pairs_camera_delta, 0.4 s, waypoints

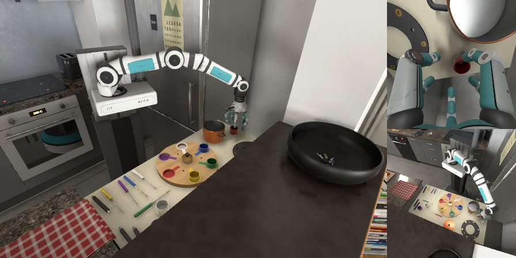R 274 -45 1336, -1 84 55, 34 -51 79, 80, tips 0 -48 147, 46 -15 146, 28 39 146, -28 39 146, -46 -15 146. Base. Camera 809, 0 -83 -55

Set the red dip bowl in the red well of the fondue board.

position x=-1 y=+6 z=+51 rotation rx=+0.5 ry=-2.9 rz=-2.2 grip=+1 thumb thumb_x=+0 thumb_y=+0 thumb_z=+0 index index_x=+0 index_y=+0 index_z=+0 middle middle_x=+0 middle_y=+0 middle_z=+0 ring ring_x=+0 ring_y=+0 ring_z=+0 little little_x=+0 little_y=+0 little_z=+0
